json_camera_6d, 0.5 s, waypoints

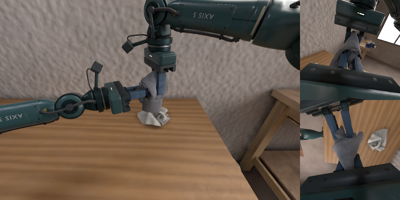R 25 -35 422, 0 85 52, -40 -48 78, 18. L -8 -31 406, 91 -21 36, 41 46 -79, 14. Base. Head 0 31. Camera 1315, 0 -85 -52
{"right": {"position": [0.025, -0.035, 0.422], "rotation": [-0.915, 0.214, -0.341, -0.403, -0.476, 0.781], "gripper": 0.018}, "left": {"position": [-0.008, -0.031, 0.406], "rotation": [-0.002, -0.863, -0.505, 0.414, 0.459, -0.786], "gripper": 0.014}, "base": [0.000, 0.000, 0.000], "head": [0.000, 0.548]}

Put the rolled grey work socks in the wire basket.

{"right": {"position": [0.025, -0.035, 0.422], "rotation": [-0.916, 0.213, -0.341, -0.402, -0.478, 0.781], "gripper": 0.016}, "left": {"position": [-0.018, -0.028, 0.401], "rotation": [-0.002, -0.863, -0.505, 0.413, 0.459, -0.787], "gripper": 0.014}, "base": [0.000, 0.000, 0.000], "head": [0.000, 0.550]}
